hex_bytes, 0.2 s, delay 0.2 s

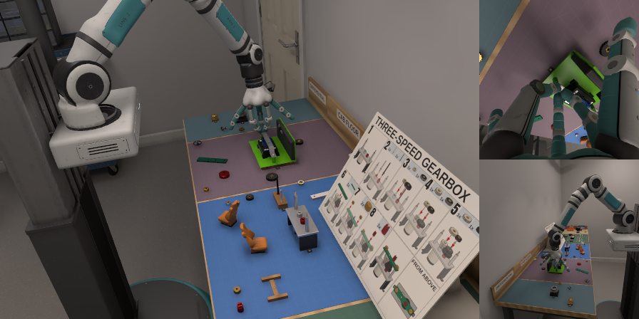R 10 645 1265, 8 98 -17, 0 -17 -99, 6, tips 0 -10 146, 109 -35 133, 7 8 146, -7 8 146, -110 -36 132. Base. Camera 709, -6 52 85, 99 11 0

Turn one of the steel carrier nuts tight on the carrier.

8037FB7FF8068092DEEE0800800800800800800800800800800800800800800800800800800
